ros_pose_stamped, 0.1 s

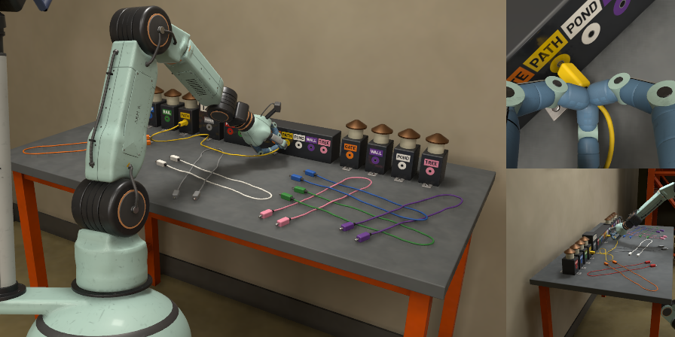R 480 -377 39, 43 -66 -62, -78 7 -62, 0, tips 0 -9 131, 8 1 135, -7 1 134. Base. Camera -1050 -278 582, 93 -1 -37, -1 -100 2
pose: {position: {x: 0.4798, y: -0.3774, z: 0.0388}, orientation: {x: 0.522, y: -0.733, z: 0.436, w: 0.017}}
gripper: {position: 0.0002}
thumb: {thumb_x: 0.0000, thumb_y: -0.0092, thumb_z: 0.1312}
index: {index_x: 0.0076, index_y: 0.0008, index_z: 0.1345}
middle: {middle_x: -0.0073, middle_y: 0.0014, middle_z: 0.1343}
base: {forward: 0.0000, left: 0.0000, turn_left: 0.000}

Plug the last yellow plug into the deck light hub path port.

pose: {position: {x: 0.4874, y: -0.3814, z: 0.0388}, orientation: {x: 0.522, y: -0.732, z: 0.437, w: 0.017}}
gripper: {position: 0.0091}
thumb: {thumb_x: 0.0000, thumb_y: 0.0028, thumb_z: 0.1222}
index: {index_x: -0.0164, index_y: -0.0092, index_z: 0.1125}
middle: {middle_x: 0.0157, middle_y: -0.0096, middle_z: 0.1123}
base: {forward: -0.0001, left: 0.0000, turn_left: 0.000}
